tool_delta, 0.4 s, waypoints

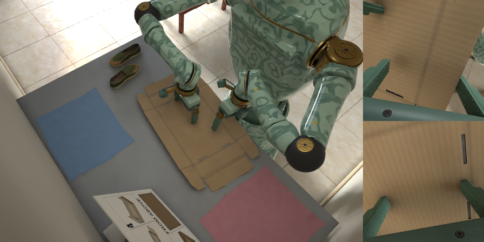R 33 911 612, 0 100 0, -51 0 86, 110. L 180 903 548, -22 96 -14, 82 27 51, 101. Base. Camera 926, 2 85 52, 100 -2 0

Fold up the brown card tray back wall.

R498501512498498499501 L501492491499500499499 B500500500
